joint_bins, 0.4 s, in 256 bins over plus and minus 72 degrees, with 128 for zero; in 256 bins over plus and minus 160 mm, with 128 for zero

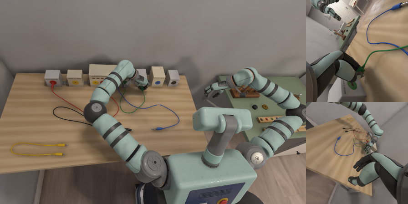R joints 143 90 -96 115 -66 71 134, 492 -161 963, 0 1 -100, 24 97 1, 26, tips 13 20 104, 18 59 105, 4 59 105. L joints 111 73 -82 82 160 -76 -54, 632 187 850, 14 -11 -98, 11 99 -9, 10, tips 13 -28 104, 15 -51 106, 3 -50 105. Torso joints 68. Base. Camera 10 372 1653, 53 -24 -81, -15 -97 19

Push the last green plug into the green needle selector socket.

129 128 128 128 128 129 128 83 128 128 128 128 128 128 128 128 128 124 117 139 111 131 103 129 0 127 127 128 128 129 127 128 129 127 127 128 128 128
